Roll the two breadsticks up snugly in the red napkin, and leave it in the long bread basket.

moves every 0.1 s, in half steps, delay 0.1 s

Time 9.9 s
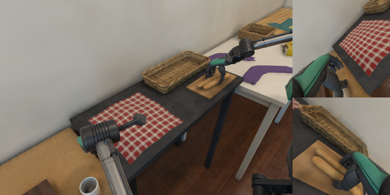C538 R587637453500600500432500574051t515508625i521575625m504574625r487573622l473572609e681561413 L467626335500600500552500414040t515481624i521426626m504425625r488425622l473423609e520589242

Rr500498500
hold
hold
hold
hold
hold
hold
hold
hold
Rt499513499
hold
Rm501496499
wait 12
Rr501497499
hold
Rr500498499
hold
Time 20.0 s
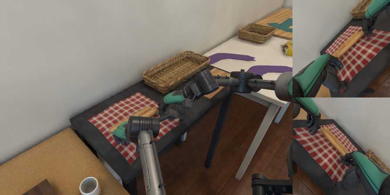C538 R526637384500600500416500554062t515508624i521585626m504585626r488585622l473588610e606622423 L488637351500600500551500414040t515481624i521426626m504425625r488425622l473423609e519592247

R501508497t500511500 L495508504
R502508499t500504500i500496500l500495498 L495508504
R504508499t500503500i500497500l500500499 L497508503
R503506497i500496499m500498499l500498500 L497508503499498503500
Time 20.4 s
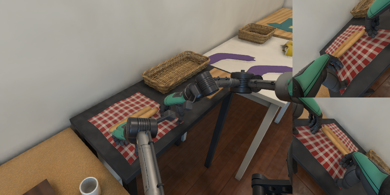C538 R526639384500600500416500554043t515518624i521576626m504575626r488576622l473579609e606623423 L487638352500600500551500414040t515481624i521426626m504425625r488425622l473423609e518593248

R501504497502500499500t500501500i500498500m500499500
Rt500501500 L501500502500500500500
Ri500501500
L500500500
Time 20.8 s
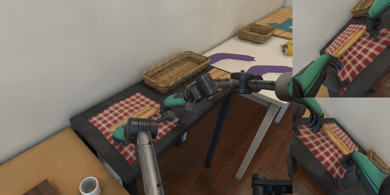C538 R526639384500600501416500554040t515519625i521574626m504574626r488576622l473577609e606623423 L487639352500600500551500414040t515481624i521426626m504425625r488425622l473423609e518593249

hold
R500502500 L500504500
R500506500 L502506499
R502510499 L502510499
R502512499 L502512499t500499500
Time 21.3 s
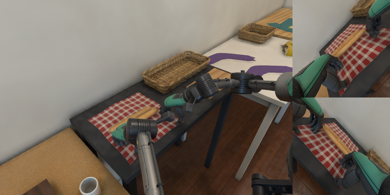C538 R526640384500600501416499554040t515519625i521574625m504574626r488576622l473577609e606624423 L487640352499600500551501414040t515481624i521426626m504425625r488425622l473423609e518593249

R500514500 L500512500
Rt500499500
R500512500499500498500
L500514500
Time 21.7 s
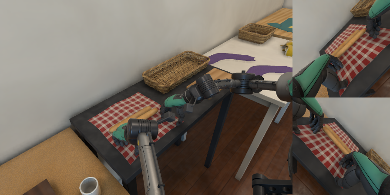C538 R526640384499600500416499554039t515520624i521574625m504574625r488576622l473577609e607624423 L487640352499600501552501414040t515481624i521426626m504425625r488425622l473423609e518593249

R500510500m501501499 Lm500501500
hold
Rt500498500m501501500
Rm500500501
Rt500498501 Lt501499501
R500510500499500498500 L499512498
L499512498497500499500
Rm499499500 Li501501499
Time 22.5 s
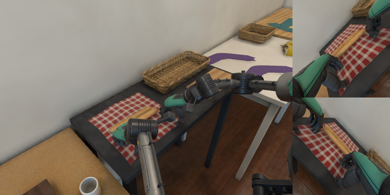C538 R526640383500600500416500554039t515520624i521574625m505575625r488576622l473577609e607624423 L487639352500600500551500414039t515480625i521425626m504426625r488425622l473423609e518593249

Rt500497500 Lm500499500
Lt502501500
Li500499500
Li499499501
hold
L500512500499500498500
Rt501497501
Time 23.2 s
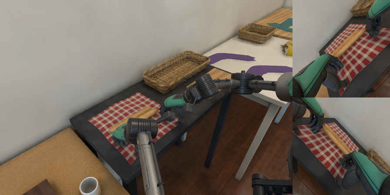C538 R526640383500600500416500554039t515520624i521574625m504574625r488576622l473577609e607624423 L487640352500600499551500414039t515480625i521426625m504426625r488425622l473423609e518593249

hold
Ri500501501
Lt501501500
R501512502
R501512502499500496500t501496500i501501500
hold
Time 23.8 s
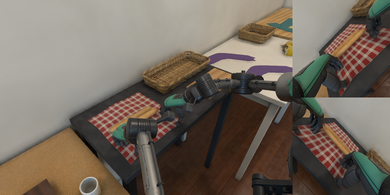C538 R526640384500600500416500554040t515519625i521574626m504574625r488576622l473577609e607624423 L487640352500600500551500414039t515481624i521426625m504426625r488425622l473423609e518593249

R500512500 Lm499499501
Rt500501500i500502500
Rt499502500m500501500 Li500499500
Rt499503500
Rt499504499i500498500m500498500r500497500l500498500 Lt501498500i500502500m500502500r500503500l500503500
Rt500506499i500496500m500496500r500495500l500496500 Lt500495500i500505500m500505500r500505500l500505500
